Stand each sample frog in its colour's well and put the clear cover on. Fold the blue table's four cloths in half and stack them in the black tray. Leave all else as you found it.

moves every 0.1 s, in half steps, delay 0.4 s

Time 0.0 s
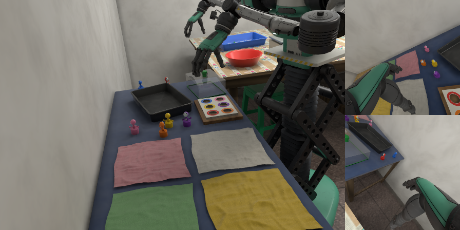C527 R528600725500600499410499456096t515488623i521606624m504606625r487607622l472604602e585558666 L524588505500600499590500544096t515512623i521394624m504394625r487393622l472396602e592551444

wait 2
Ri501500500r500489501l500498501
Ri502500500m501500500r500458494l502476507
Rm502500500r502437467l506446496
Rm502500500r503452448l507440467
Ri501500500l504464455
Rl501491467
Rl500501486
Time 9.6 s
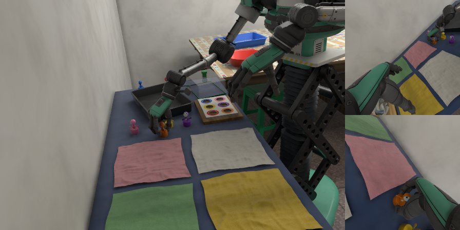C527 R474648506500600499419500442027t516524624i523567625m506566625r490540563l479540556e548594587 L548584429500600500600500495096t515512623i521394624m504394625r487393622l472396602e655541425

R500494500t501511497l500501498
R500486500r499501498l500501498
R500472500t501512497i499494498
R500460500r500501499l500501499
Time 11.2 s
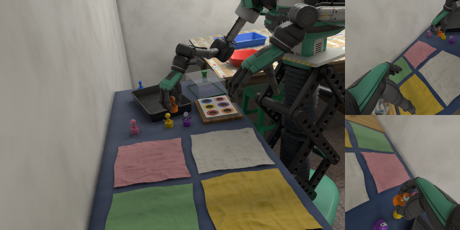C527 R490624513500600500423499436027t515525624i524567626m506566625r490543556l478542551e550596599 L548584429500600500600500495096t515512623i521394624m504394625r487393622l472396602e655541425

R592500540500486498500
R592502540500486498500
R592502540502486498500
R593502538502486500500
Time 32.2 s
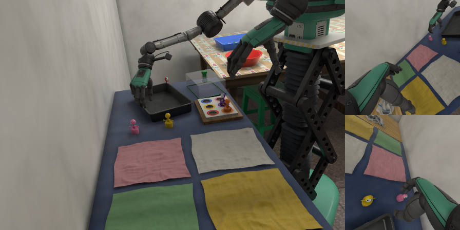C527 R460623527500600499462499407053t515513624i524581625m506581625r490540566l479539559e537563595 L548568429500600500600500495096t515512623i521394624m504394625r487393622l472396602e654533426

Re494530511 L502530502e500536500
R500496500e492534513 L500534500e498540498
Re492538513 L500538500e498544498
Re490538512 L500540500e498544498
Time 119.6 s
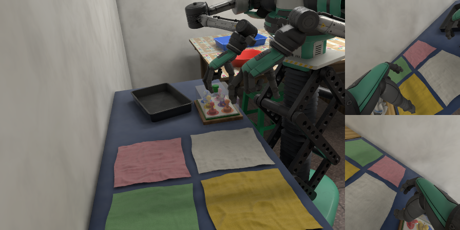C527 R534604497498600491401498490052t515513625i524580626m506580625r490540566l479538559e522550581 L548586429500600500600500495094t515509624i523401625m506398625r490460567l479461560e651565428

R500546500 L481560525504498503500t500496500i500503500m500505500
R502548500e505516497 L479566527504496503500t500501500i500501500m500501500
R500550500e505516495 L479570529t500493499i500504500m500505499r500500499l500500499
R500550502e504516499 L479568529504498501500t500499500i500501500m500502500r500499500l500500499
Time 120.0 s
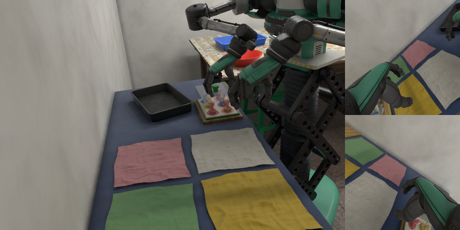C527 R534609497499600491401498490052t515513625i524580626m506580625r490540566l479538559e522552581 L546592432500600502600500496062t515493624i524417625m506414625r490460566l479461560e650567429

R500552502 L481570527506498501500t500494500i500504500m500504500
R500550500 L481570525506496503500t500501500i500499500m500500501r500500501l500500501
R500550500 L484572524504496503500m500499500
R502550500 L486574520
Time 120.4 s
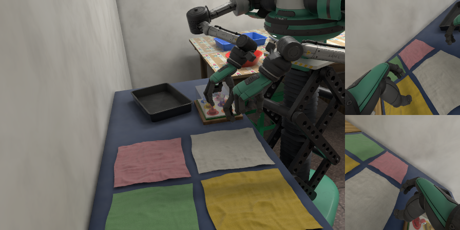C527 R534618497499600491401498490052t515513625i524580626m506580625r490540566l479538559e523556580 L542605437499600504600501497054t515488624i524419625m506419625r490460566l479461560e649573432

R502550500 L489572514
R500548500e509518493 L492572511r500500499
R500544502e507514493 L495566505
R500538502 L497560504
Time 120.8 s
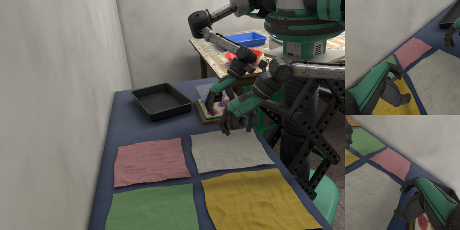C527 R534629497499600491401498490052t515513625i524580626m506580625r490540566l479538559e525561580 L538620443498600508600502499050t515485624i524420625m506420625r490460567l478461560e647580436

R502536502 L500552502
R500528500 L500544502
R500524500 L500534498
R500518500 L500528500
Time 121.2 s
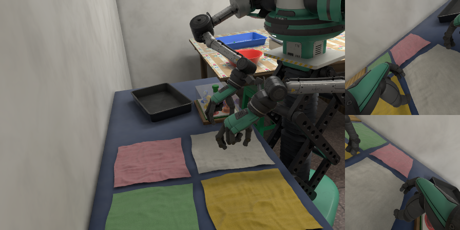C527 R534638497498600491401498490052t515513625i524580626m506580625r490540566l479538559e527565579 L536634445498600508600502499051t515486624i524420625m506420625r490460566l478461560e645585440

R500512500 L500520500
R500508500 L500514500
L500506500502498500500
hold
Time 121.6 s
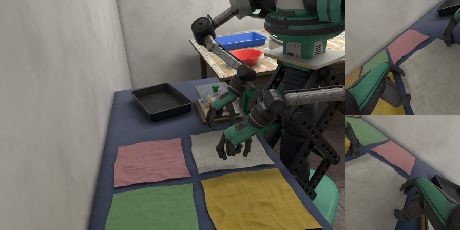C527 R534645497499600491401498490052t515513625i524580626m506580625r490540566l479538559e528568578 L536643445498600508600502499051t515486624i524420625m506420625r490460566l478461560e645588442

hold
hold
R500504502 L504504501
R499510506 L508510499
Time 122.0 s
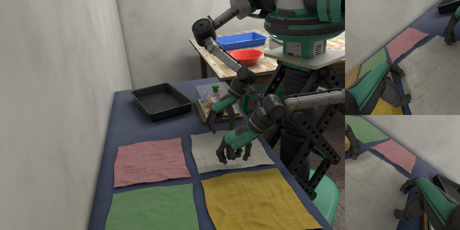C527 R534647497499600491401498490052t515513625i524580626m506580625r490540566l479538559e529569578 L536647445498600509600502500051t515486624i524420625m506420625r490460566l478461560e645589443

R499514506 L508512499
R499512504 L504510501
R500508500 L502506502
R500506500 L500506502
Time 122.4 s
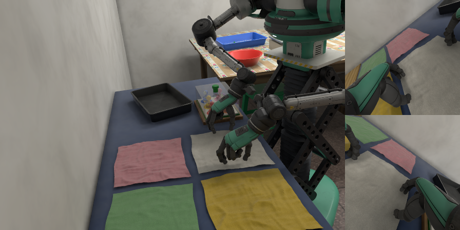C527 R534647497499600491401498490052t515513625i524580626m506580625r490540566l479538559e529569578 L537647445498600509600502500051t515486624i524420625m506420625r490460566l478461560e645589443

R500506500 L500506500
R500506500 L500506500
R500506500 L500506500
R500506500 L500506502
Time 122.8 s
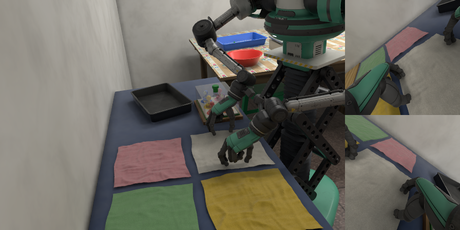C527 R534649498499600491401498490052t515513625i524580626m506580625r490540566l479538559e529570579 L538649445498600509600502500051t515486624i524420625m506420625r490460566l478461560e646589443

R500506500 L500506502
R500508500 L500506502
L500506500
R502506500 L500506500
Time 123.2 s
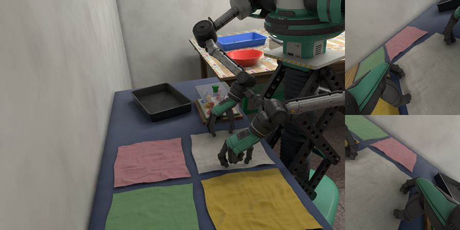C527 R533651498499600491401498490052t515513625i524580626m506580625r490540566l479538559e529571578 L538650445498600509600502500051t515486624i524420625m506420625r490460566l478461560e645590444

L500508500t500501500
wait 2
Rt500503500i500497500m500497500 Lt500498500i500503500m500503500
Rt500505500i500495500m500495500 L500506500t500495500i500505500m500505500
Ri500495500 Li500505500
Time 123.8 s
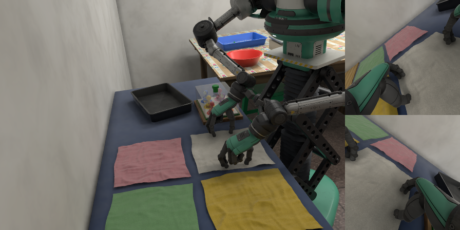C527 R534651498499600491401498490052t515513624i524580626m506580625r490540566l479538559e529571578 L537651445498600509600502500052t515487624i524420625m506420625r490460566l478461560e645590444

Ri500495500m500495500 Li500505500m500505500
Rt500505500i500494500m500495500 Li500505500m500505500
Ri500494500m500495500 Lt500495500i500505500m500505500
Rt500501500i500494500m500494500 Lt500499500i500505500m500505500
Ri500494500 Li500505500m500505500
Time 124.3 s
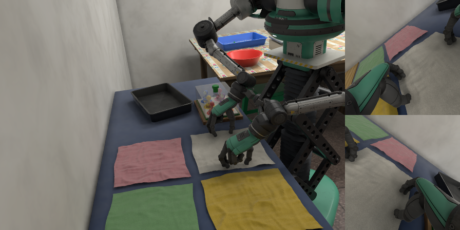C527 R534651498499600490401498490048t515514624i524576626m506578625r490540566l479538559e529571578 L538651445498600509600502500047t515486624i524424625m506423625r490460566l478461560e645590444

Ri500494500m500499500 Li500505500m500505500
R502506500502500500500i500494500 Lt500499500i500505500m500506500
Ri500494500 Li500505500
Ri500494500 L502506500i500505500m500502499
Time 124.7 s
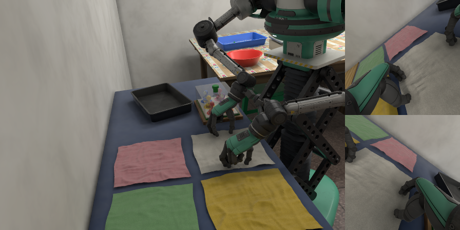C527 R534651498498600490401498490043t515514625i524569626m506576626r490540566l479538559e530571578 L538651445498600509600502500041t515486624i524431625m506428625r490460566l478461560e645590444

Rt500501500i500494500 L502506500500500500500i500505500
Ri500494500 Li500505500
Ri500493500 Li500506500
Ri500493499 Li500506500
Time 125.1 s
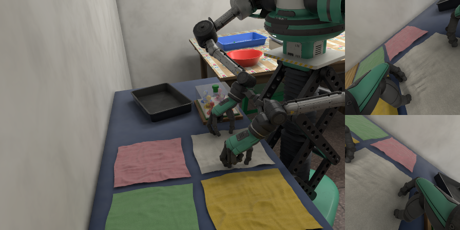C527 R534651498498600491401497490040t515514625i524561626m507576626r490540566l479538559e530571578 L537651445497600509600503500038t515487624i524437625m506431626r490460566l478461560e645590444

R500508500i500493498 L500506500i500506500
Rt501516498i498494497m500493498r500500499 Li500506499
R500506500t502529494i496490495m499487496r500500497l501501498 Li500506498
Rt504539489i496488494m499482494 Lt501485499i498506498m500506499r500500499l500500499
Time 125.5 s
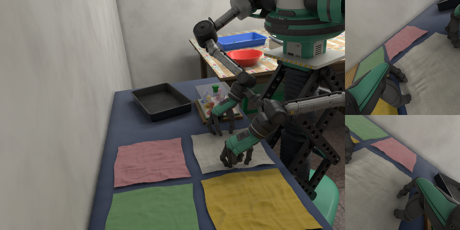C527 R534651498498600491401497490036t515514625i524554626m507576626r490540566l479538559e530571578 L537651445498600509600502500033t515487624i524443626m506432625r490460566l478461560e645590444

Rt503531490i497489495m499486496r500500497l501500497 L500506500t502472495i497509496m500512496r500500497l501500497
R500502500t503521492i497488494m500491497r500500497l500500498 Lt503461489i495513493m499516493
Rt504519492m500494499r500500497l500500498 Lt503466489i496512494m499513494r500500497l501499497
R500500500t501494504i502502501m501506506r500500504l500500504 L500498500500500500500m500509497r500500497
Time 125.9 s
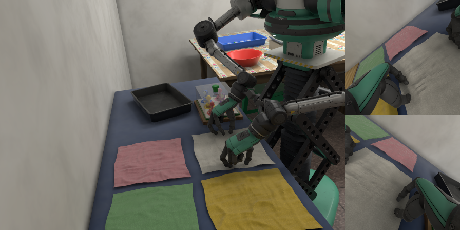C527 R534651498499600491401498490018t515524623i522544622m506569624r490540565l479539559e530571578 L538651445498600509600502500029t515486624i524451625m506432625r490460566l478461560e645590444

Rt502495504m501505506 Lt503480492m500506499r500500497l500500498
Rt502499503m501502504 Lt503480492i496512494m500507499r500500497l500500498
Rt502501502m500499502l500500501 Lt504480491m499507498r500500497l500500498
Rt501502501m500498501 Lt504479491m499509497l500499498
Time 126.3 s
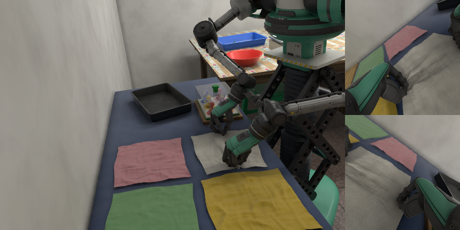C527 R534652498498600491401497490000t513540620i522544623m506554619r490540561l479539555e530571578 L537652446498600509600502500000t515463621i522457623m505447619r490460563l479461557e645590444

Rt501503501m500497501 Lt505478490m499509496r500499498l500499498
Ri500501500m500498500 Lm500509496l500499498
R500502498t502495500i500512501m500505500 Lt505479491
R500498498t502487499i500517501m500512500 Lr499499499l500499499
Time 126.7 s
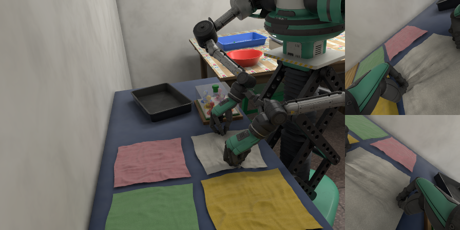C527 R533651498498600491401497490000t514539624i524547625m506556624r490540566l479539560e530571578 L538651445498600509600502500000t514461621i522457623m506449621r490460559l479460554e645590444

R499494496504502501500t503478499i500519501m500520500 Lm500509495
R501492494508504501500t501475498i499515500m500519500 Lt505479490m500510495r499499499
R501492494510502502500t500485500i500516500m500513500 Lr500498499
R501496496t499494500 Lt504478490
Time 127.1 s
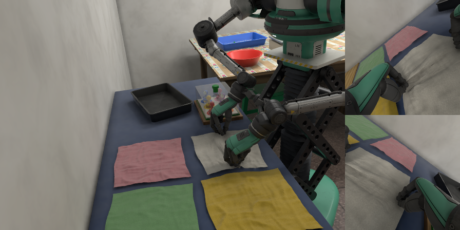C527 R534651498498600491401497490000t514540625i524550625m506556625r490540566l479539560e530571578 L538651446498600509600502500000t513459620i522457623m505450622r491459557l478459552e645590444

R500498498502500500500t499500501m500502500
R500500500
hold
Lt504477489
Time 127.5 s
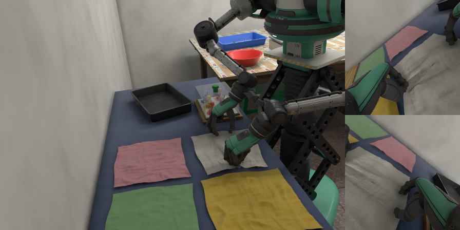C527 R534650497497600496400497492046t516514623i524573626m506578625r490540566l479539560e530571576 L537651445498600508600502500000t515460621i522456624m508451622r490458556l478458551e645590444

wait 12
R500504500
R500508500
R500510500
R498508498
R498508498
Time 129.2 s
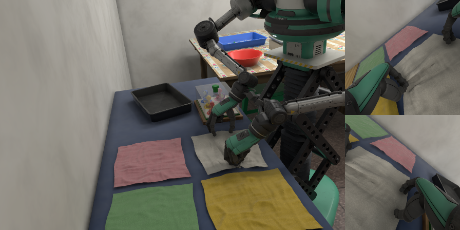C527 R534649497497600496400497492050t515514624i524579626m506580625r490540566l479539560e530571575 L537651445498600509600502500000t514460621i522456624m508451622r490457556l478458551e645590444

R500510500
hold
R500508502
Rt502501500
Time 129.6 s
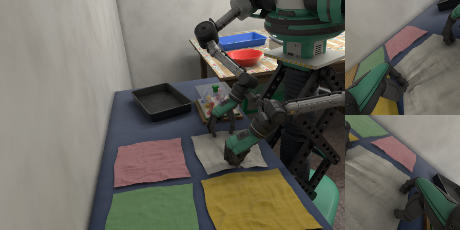C527 R534651497497600496400497491051t514514624i524579626m506580625r490540566l479539560e531572575 L537651445498600509600502500000t514460621i522456624m508451622r490457556l478458551e645590444

hold
Rt503501501
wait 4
Rt502504500i500496500m500497500
Rt501505500i500494500m500495500
Ri500494500
R498506502t501505500i500493500m500495500
R498506502i500493500m500495500
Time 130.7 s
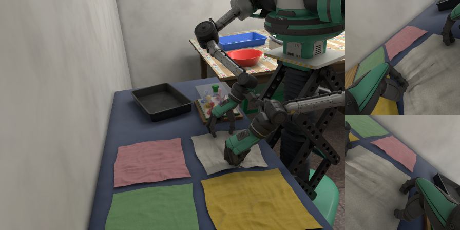C527 R534651497498600496400498491050t514514625i524579626m506580625r490540566l479539560e531572575 L537651445498600508600502500000t514459621i522456624m508451622r490457556l478458551e645590444

R498508502t501505500i500493500m500495500
Ri500493499m500495500
Rt501506499i500493499m500495500
Rt501507500i500494500m500495500
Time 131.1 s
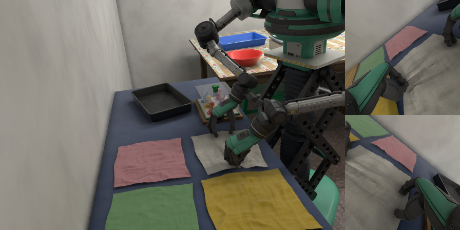C527 R534651497498600496400498491043t514515625i524572626m506574625r490540566l479539560e531572575 L538651445498600509600502500000t514459621i522456624m508451622r490457556l478458551e645590444

Rt501502500i500496500m500495500
Ri499495500m500495500
Ri499495500m500495500
Ri500495500m500495500
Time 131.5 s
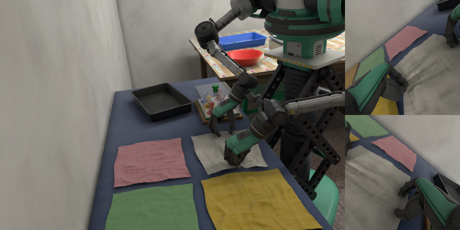C527 R534651497498600496400498491034t514516625i524562625m506568625r490540566l479539560e531572575 L538651445498600509600502500000t514459621i522456624m508451622r490457556l478458551e645590444

Ri500495500m500495500
Ri500494500m500495500
Ri500494499m500495500
Ri500495499m500494500
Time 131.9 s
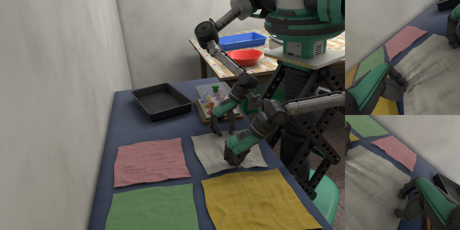C527 R534651497498600496400498491029t514515625i524556626m506561625r490540566l479539560e531572575 L537651445498600509600502500000t514459621i522456624m508451622r490457556l478458551e645590444

Ri500497499m500496500
Rt502520497i498495498m499493496r500500499l500500499
Rt503533492i496489495m499488493r500500497l500500497
Rt504540487i495486493m498484491l501500497
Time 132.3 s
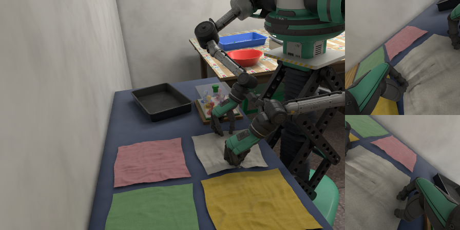C527 R534651497498600496400498491024t514514625i524550625m506557626r490540566l479539560e531572575 L537651445498600509600502500000t514459621i522456624m508451622r490457556l478458551e645590444

Rr500500497
Rt503523491m498489495r500500497l501501497
R498506500t503524490r500500497
Rm498488494r500500497l500500498
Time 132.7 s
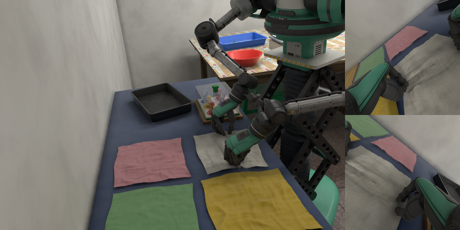C527 R534651497498600496400498491003t515527623i522542623m506549622r490540565l479539558e531572575 L538651445498600509600502500000t514459621i522456624m508451622r490457556l478458551e645590444

Rt504525490i496489494m498488494r500500497l500500498
Rm498488494l500500498
R499508504t504526489m498487493r499501498l500501498
hold
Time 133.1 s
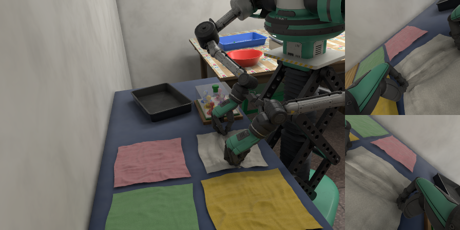C527 R534651496497600496400497491000t514536622i522542623m506545622r490540561l479540555e531572575 L538651445498600509600502500000t514459621i522456624m508451622r490457556l478458551e645590444

Rt504527488r500501499l500501499
Rr500501499l500501499
R500506502 L500502498
R500502502r500502499 L500498498
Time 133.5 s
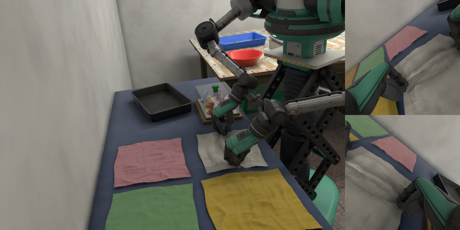C527 R534651497497600496400497491000t515536622i522542623m506545623r490540557l479540552e531572575 L538651446498600509600502500000t514459621i522456624m508451622r490457556l478458551e645590444

R500494502 L500490500
R500486502 L500482500
R498474500 L500472500
R500466500 L500464500
R500458500 L500458500
R500452500 L500452500
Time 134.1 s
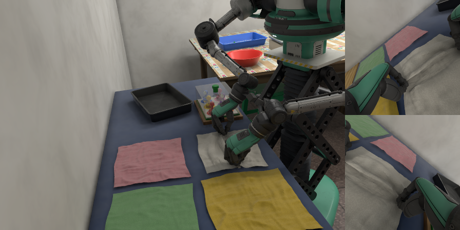C527 R534650497497600496400497491000t515536622i522542623m506545624r490543556l478541551e531572575 L538650445498600509600502500000t514459621i522456624m508451622r490457556l478458551e645590444

R500448500e487474504 L500448500
R500448500e487472502 L500448500
R500448500e489474502 L500450500
R500450500e491478505 L500450500
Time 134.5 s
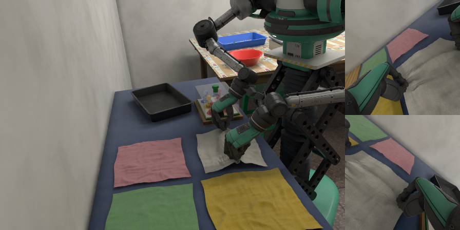C527 R534644497497600496400497491000t515537622i522543623m506545624r490543556l478541551e529570576 L538644445498600509600502500000t514459621i522456624m508451622r490457556l478458551e646588442

R500450500e491478505 L500448500
R500448500e491478503 L500448500
R500448500e491478503 L500448500
R500448500e491480503 L500448500
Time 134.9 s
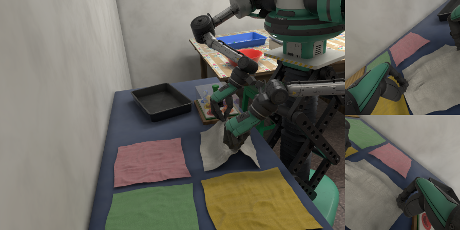C527 R533634497497600496400497492000t515537622i522543623m506545624r490543556l478541551e527565577 L537634445498600509600502500000t514459621i522456624m508451622r490457556l478458551e647585440

R500450500e493480503 L500448500
R500450500e494480501 L500448502
R500450500e494478501 L500450500
R500456500e494482501 L502458500
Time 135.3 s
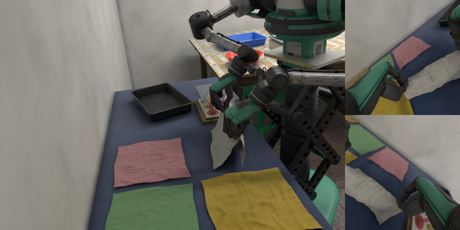C527 R534624497497600496400497491000t515537622i522543623m506545624r490543556l478541551e525560578 L537624445498600509600502500000t514459621i522456624m508451622r490457556l478458551e646582437

R500464500e496484501 L500464500
R500474500 L500474500
R500486500 L500484502
R500494500
